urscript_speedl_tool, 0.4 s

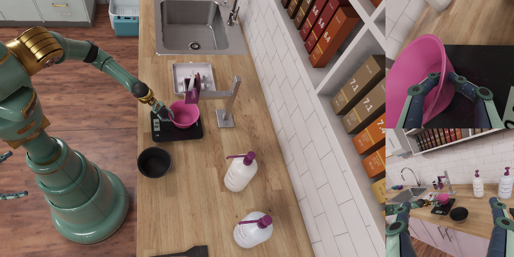R -337 554 211, 83 8 55, 53 18 -83, 83, tips 0 -50 96, 0 49 97. L -13 893 599, 75 49 -45, -66 61 -43, 0, tips 0 2 94, 0 -5 96. Camera 961, 7 84 53, 100 -9 0

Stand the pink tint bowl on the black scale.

speedl(in_tool([0.000, -0.001, -0.001, 0.00, 0.00, 0.00]), a=5) # right
rq_move(0) # right
set_thumb([0.000, 0.000, 0.000]) # right
set_index([0.000, 0.000, 0.000]) # right
speedl(in_tool([-0.020, 0.015, 0.010, 0.00, 0.00, 0.00]), a=5) # left
rq_move(254) # left
set_thumb([0.000, 0.056, 0.040]) # left
set_index([0.000, -0.090, 0.105]) # left
